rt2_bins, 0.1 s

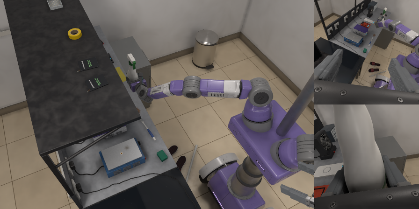R 482 -745 223, 1 -96 -27, -100 -1 0, 60. L 341 273 714, 30 -82 -49, -94 -34 -1, 94. Camera 852 386 1497, -26 -55 -80, -90 43 1

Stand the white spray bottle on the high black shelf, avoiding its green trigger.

0 128 128 128 128 128 128 114 128 128 128 128 128 128 0
